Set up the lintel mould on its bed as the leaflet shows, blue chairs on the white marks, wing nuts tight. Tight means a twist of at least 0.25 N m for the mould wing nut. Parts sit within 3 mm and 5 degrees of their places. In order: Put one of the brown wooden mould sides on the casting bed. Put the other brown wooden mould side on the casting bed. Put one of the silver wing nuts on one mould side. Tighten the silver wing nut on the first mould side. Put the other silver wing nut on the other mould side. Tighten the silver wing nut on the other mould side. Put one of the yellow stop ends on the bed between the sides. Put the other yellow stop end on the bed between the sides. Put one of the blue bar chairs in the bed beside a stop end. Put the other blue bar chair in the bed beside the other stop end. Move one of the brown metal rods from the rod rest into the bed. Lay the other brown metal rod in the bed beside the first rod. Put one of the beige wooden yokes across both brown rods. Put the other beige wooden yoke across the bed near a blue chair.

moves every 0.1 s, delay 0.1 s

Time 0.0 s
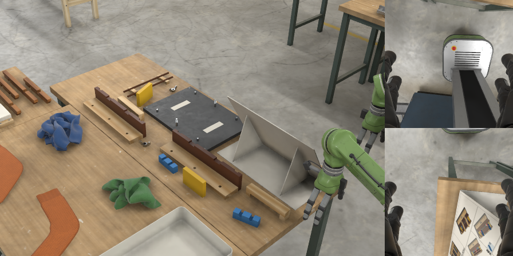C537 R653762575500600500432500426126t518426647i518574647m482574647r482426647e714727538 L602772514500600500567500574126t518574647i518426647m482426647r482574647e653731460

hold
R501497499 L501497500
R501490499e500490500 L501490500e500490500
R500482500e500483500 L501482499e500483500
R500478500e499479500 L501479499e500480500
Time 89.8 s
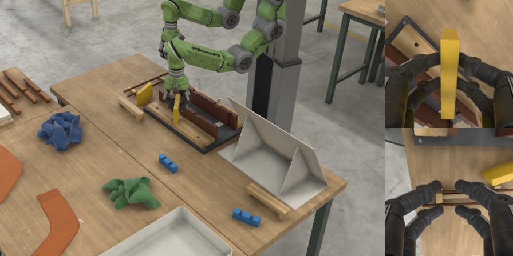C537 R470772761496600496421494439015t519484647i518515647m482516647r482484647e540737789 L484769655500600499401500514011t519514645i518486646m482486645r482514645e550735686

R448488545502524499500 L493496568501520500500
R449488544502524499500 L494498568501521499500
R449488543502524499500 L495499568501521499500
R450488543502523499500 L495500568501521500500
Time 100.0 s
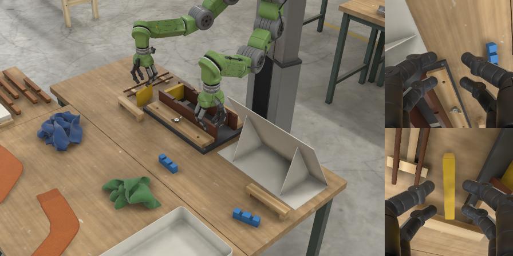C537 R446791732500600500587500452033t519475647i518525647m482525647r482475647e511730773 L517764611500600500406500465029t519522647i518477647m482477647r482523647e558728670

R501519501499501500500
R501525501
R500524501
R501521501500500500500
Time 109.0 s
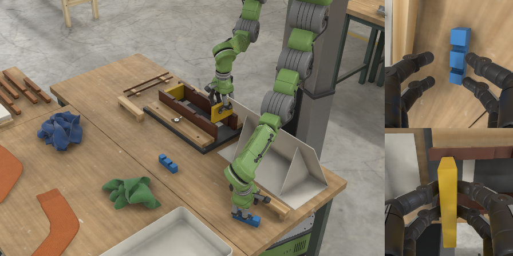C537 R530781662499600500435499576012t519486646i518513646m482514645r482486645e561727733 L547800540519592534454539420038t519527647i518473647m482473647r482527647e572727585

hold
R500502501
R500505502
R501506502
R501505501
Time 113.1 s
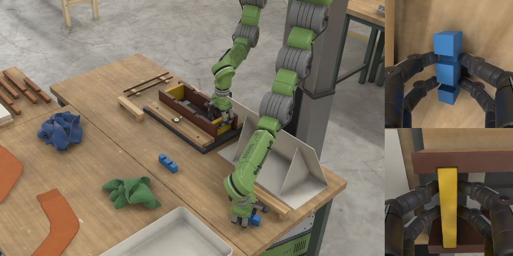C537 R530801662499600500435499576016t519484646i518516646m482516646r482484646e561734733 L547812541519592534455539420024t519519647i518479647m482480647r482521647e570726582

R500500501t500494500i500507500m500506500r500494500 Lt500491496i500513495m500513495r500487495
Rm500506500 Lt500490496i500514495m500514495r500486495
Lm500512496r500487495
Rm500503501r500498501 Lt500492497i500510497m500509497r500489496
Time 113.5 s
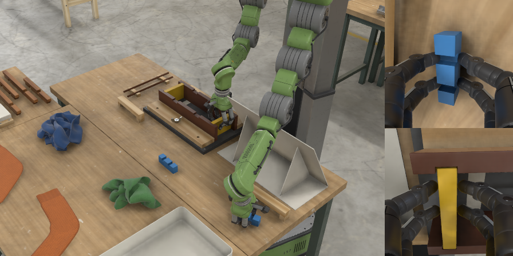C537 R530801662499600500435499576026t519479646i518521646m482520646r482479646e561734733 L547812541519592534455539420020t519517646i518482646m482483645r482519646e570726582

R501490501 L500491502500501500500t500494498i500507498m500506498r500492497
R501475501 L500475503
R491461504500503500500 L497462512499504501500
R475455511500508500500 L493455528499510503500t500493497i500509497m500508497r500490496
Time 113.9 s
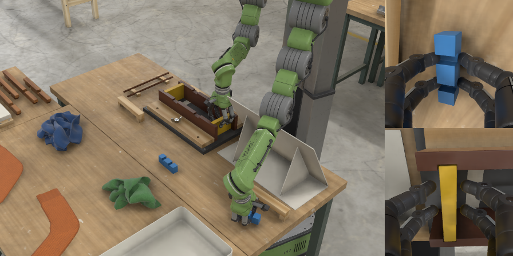C537 R530796662499600500435499576029t519477646i518523646m482523647r482477647e561732734 L547808541520592534454539420020t519518646i518481646m482483646r482519646e571728584

R460457517500513500500 L489458544499516505500t500492497i500510497m500510497r500489496
R449464520500516500500 L485467555499520505500t500491497i500512496m500511497r500487496
R442470521501518500500 L482478562499523505500
R439473522501519500500 L481486565499525505500
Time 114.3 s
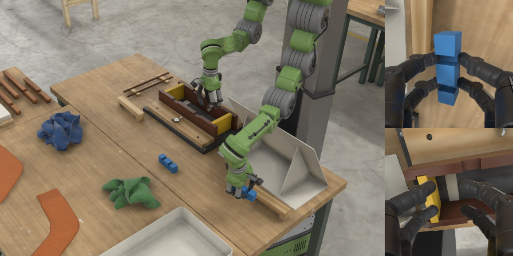C537 R515779668500600499448501586030t519477646i518523646m482523647r482477647e561727729 L543791556519595526436532430020t519517646i518481646m482483646r482519646e576733602

R439474522501520500500 L481490565499525504500m500511496
R439475523501520501500 L481492565499525504500
R440476526501520501500 L482492565499525504500
R442477530501521501500 L482492566499526503500
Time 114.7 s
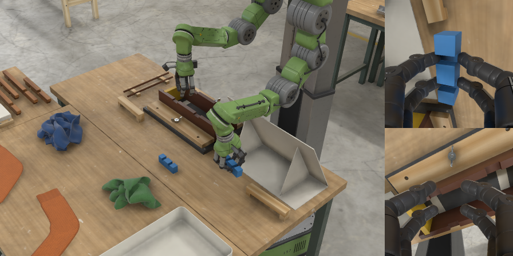C537 R486767678500600500478500598030t519477646i518523646m482523647r482477647e548721718 L534786586520597514411524461019t519517646i518481646m482483646r482519646e584734624

R446478538501521501500 L482492567499526502500
R451481546500522501500 L482492566499526501500
R459485553500523501500 L482492566499526501500
R467490560501522501500 L481492566499526500500
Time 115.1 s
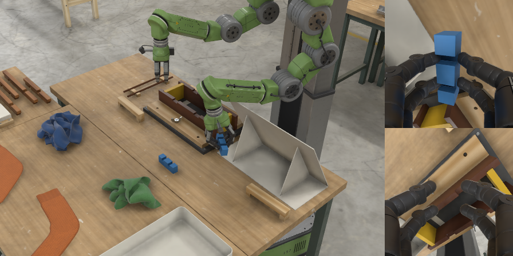C537 R467759692501600500505500600030t519477646i518523646m482523647r482477647e537716716 L527783610521598504403521491019t519517646i518482646m482483646r482519646e587733630

R475493565501521501500 L482493566499525499500
R482496567501521501500 L482492566499525499500
R487498569501520501500 L484492566499526498500
R489500569501520501500 L487492567499527497500
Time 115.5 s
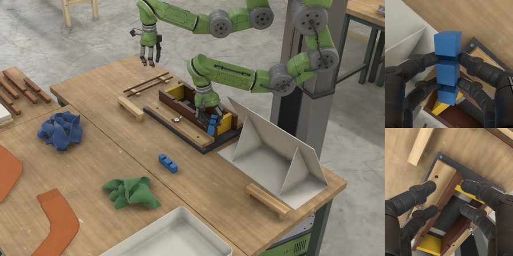C537 R455756718501600499536500593030t519477646i518523646m482523647r482477647e529714722 L519780637521597492406522527019t519517646i518482646m482483646r482519646e582730635

R489500568501519500500 L495492565498528497500
R489500567501519500500 L507494563498529496500
R491499559501517501500 L517503551499524495500
R494498547501514501500 L522517533500517496500
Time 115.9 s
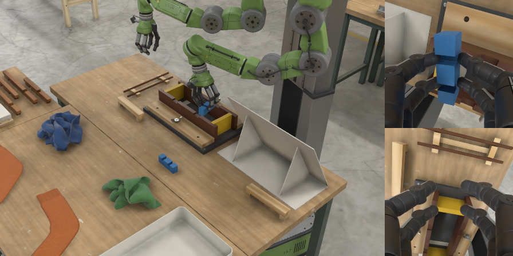C537 R450757751501600499563500577030t519477646i518523646m482523647r482477647e521713733 L518777667521595478429530564019t519517646i518482646m482483646r482519646e574724647

R497498530501509501500 L519524515500510498500
R500498512 L511521504
R501499502 L504513500
R501499499501500500500 Lt500494498i500507498m500506498r500492497
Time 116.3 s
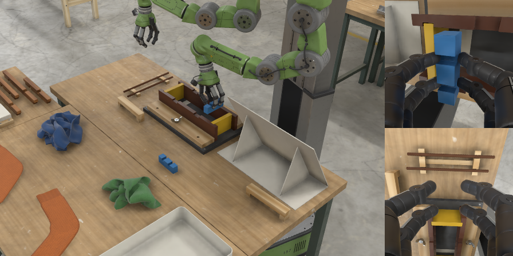C537 R448756761500600499571501570030t519477646i518523646m482523647r482477647e519712736 L524785673521595475438533572019t519517646i518482646m482483646r482519646e576729648

hold
hold
hold
hold
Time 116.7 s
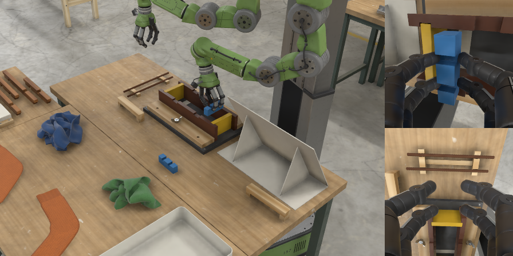C537 R448756761500600500571500570030t519477646i518523646m482523647r482477647e519712736 L523786673521595475438532572020t519517646i518481646m482483646r482519646e576729648

R502499499
R503499497 L502500498
L503500498
hold
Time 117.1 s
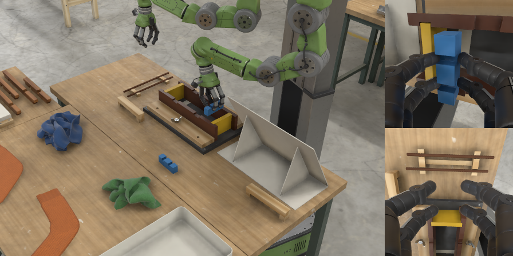C537 R448756761500600500571500570030t519477646i518523646m482523647r482477647e519713736 L524786673521595475438532572020t519517646i518481646m482483646r482519646e577730647

hold
L501502500501502501500
L501504501501504501500
L502503501
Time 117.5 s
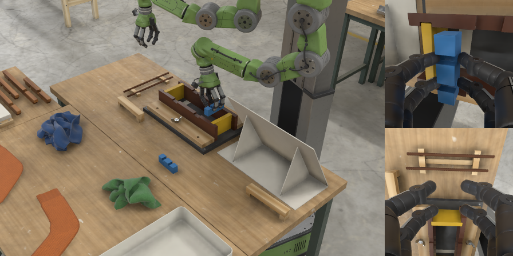C537 R448756761500600500571500570030t519477646i518523646m482523647r482477647e519713736 L524787673520595476439531573020t519517646i518481646m482483646r482519646e577731647

L502504500e500499500
L501510499e500502499
L501518499
L501524499
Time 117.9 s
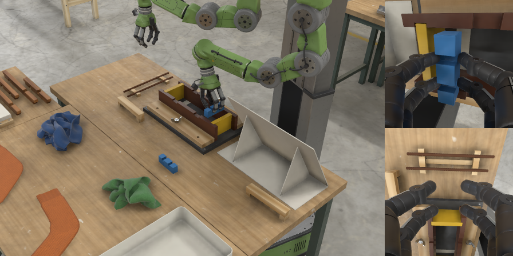C537 R448756761500600500571500570030t519477646i518523646m482523647r482477647e519712736 L524790673519595475441531574020t519517646i518481646m482483646r482519646e577731647

R501498499 L501526500501500501500t500493497m500507498r500491497
L501527500t500492497i500509497m500509497r500489496
L501526499t500491496i500511496m500510496r500488495
L502522499t500490496m500511496r500487495
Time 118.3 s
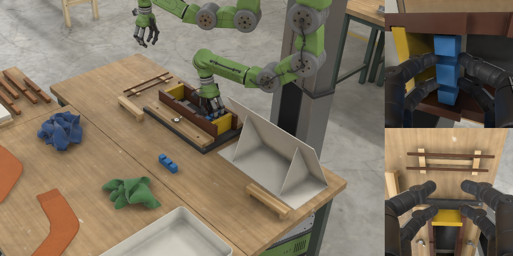C537 R448756761500600500571500570030t519477646i518523646m482523647r482477647e519713736 L524801673519595476441531574020t519517646i518481646m482483646r482519646e577736647

L502516499
L501508500
Lt500492497i500509497m500509497r500490496
Lt500494498i500507498m500507498r500492497
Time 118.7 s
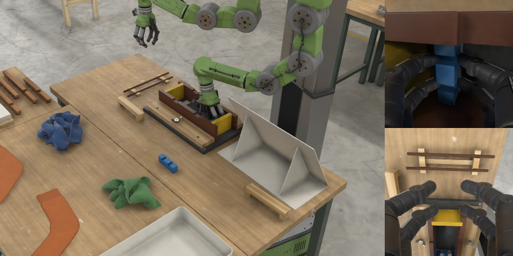C537 R448756761500600500571500570030t519477646i518523646m482523647r482477647e519712736 L524808673519595476440531574019t519517646i518481646m482483646r482518646e577739647

hold
Rt500497501i500503501m500503500r500497500 Lt500495498i500506499m500505499r500494498
Rt500496501i500504501m500504500r500496500 Lt500498499i500502499m500502499r500498499
Rt500496500i500504500 Lt500501500i500499500m500499500r500501500
Lt500501500r500501500
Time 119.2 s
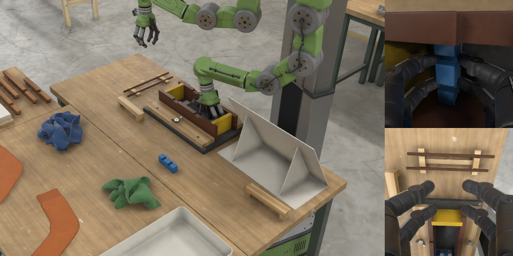C537 R448756761500600500571500570036t519474647i518526647m482526647r482474647e519713736 L524808673519595476440530574022t519518646i518480646m482482646r482519646e577739647

Lt500502500i500498500m500498500r500502500
Lt500502500i500498500m500498500r500502500
Lt500503500i500497500m500497500r500502500
Lt500502500i500498500m500498500
Li500501500
Li500501500
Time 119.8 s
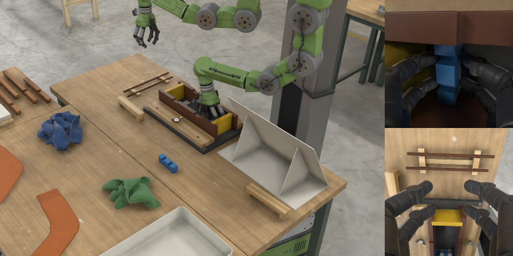C537 R448756761500600500571500570038t519473646i518527646m482527647r482473647e519713736 L524808673519595476440530574028t519521646i518477646m482478646r482522646e577739647

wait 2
R502500497
R505503485499500501500
R508508469499500502500
R511513454498501503500
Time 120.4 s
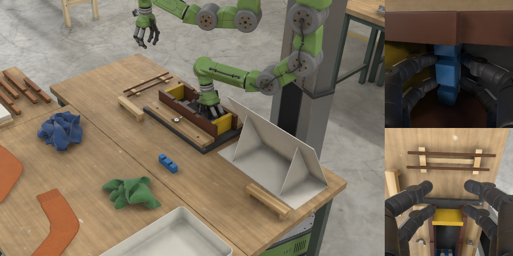C537 R449757757499600499571501570038t519473646i518527646m482527647r482473647e522715733 L524808673519595476440530574027t519521646i518478646m482478646r482522646e577739647

R513515444497501503500 L502497499
R515517438496501503500 L501484499
R515518437496501504500 L500468499
R515518438496501504500 L500453497500499500500
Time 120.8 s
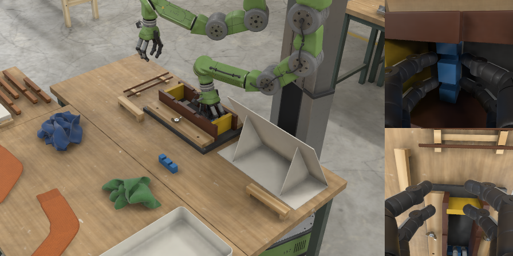C537 R453763736495600496572506569038t519473646i518527646m482527647r482473647e530722727 L524806673519595476440530574027t519521646i518478646m482479646r482522646e577738647

R515518437496502504500 L499446491499496501500t500501500i500499500m500499500
R515518437496502504500 L497451472499491503500t500502500r500501500
R514518437496501503500 L495461453500486504500m500498500
R514519437496501503500 L493470442500482505500
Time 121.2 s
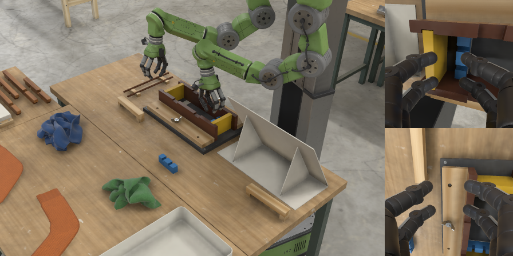C537 R459772706488599491573514567038t519473646i518527646m482527647r482473647e541732720 L522783665517596478433527569029t519523646i518477646m482478646r482523646e581729642

R514518436496501504500 L492475438499480506500
R514518437496501504500 L493479436499480506500m500500501
R514518437495501504500 L494481436499480506500
R514518437495501504500 L495482436499480505500
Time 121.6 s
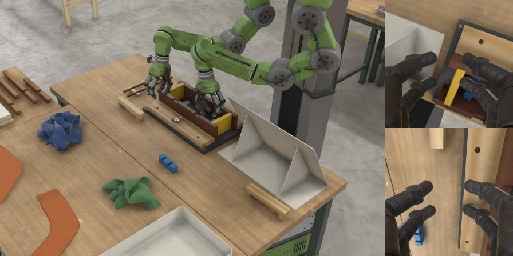C537 R464780679483598488573521565038t519473646i518527646m482527647r482473647e544737717 L519773639513598484414520547030t519523646i518477646m482476646r482523646e585726635

R514518437495501504500 L498483435499479505500
R513518437495501504500 L502485434500479506500
R513518437496501504500e497505491 L506487434500479506500e504484489
R514518437496501504500e494502479 L512490434500479505500
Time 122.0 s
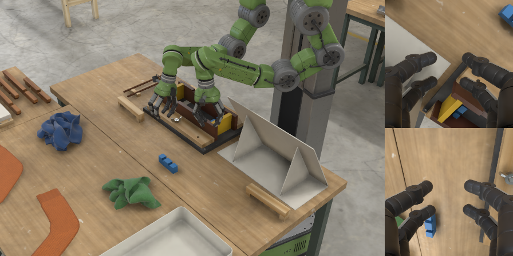C537 R470788652478596483573528562038t519473646i518527646m482527647r482473647e542739710 L518766612509599489403512519030t519523646i518477646m482477647r482523646e586722631

R514518438495501504500e493499476 L516492435501479505500
R513518439495501504500 L520495436501479504500
R512515442496501504500 L522497437501479504500
R510513452496500503500 L525499438501479504500
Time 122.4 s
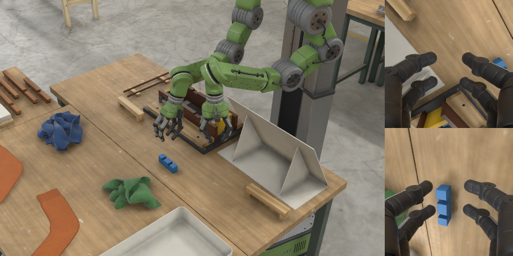C537 R474795629473594479573534560038t519473646i518527646m482527647r482473647e540739702 L523764588506600493400506493030t519523646i518477646m482477647r482523646e585721627

R507510465497500502500 L526499439501479504500
R504505481498500502500 L526499441501480503500
L525499444502481502500
L522499454501484502500
